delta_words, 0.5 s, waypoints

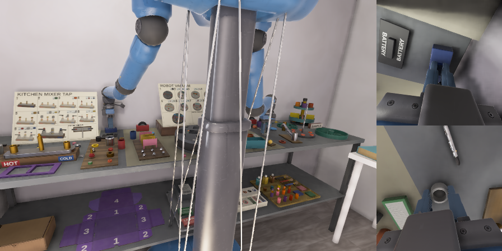R 558 396 1307, 0 100 0, 98 0 20, 33. L -502 382 1247, 0 100 -1, -45 1 89, 9. Base. Camera 422, 1 28 96, 100 -4 0

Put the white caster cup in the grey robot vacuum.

R up 90 away 1 tipaway 4 tipright 3 close 11 L right 8 up 91 near 5 cw 3 close 9 B500500500
